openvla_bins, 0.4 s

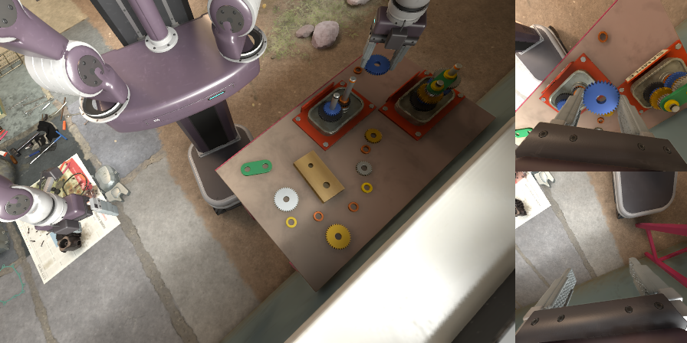R -436 127 621, 8 33 94, 91 -42 7, 94. L 306 -278 586, 9 33 94, 97 18 -16, 59. Base. Camera 1453, -8 -33 -94

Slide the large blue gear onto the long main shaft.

127 128 128 128 128 128 255 85 148 116 129 135 146 132 128 128 128
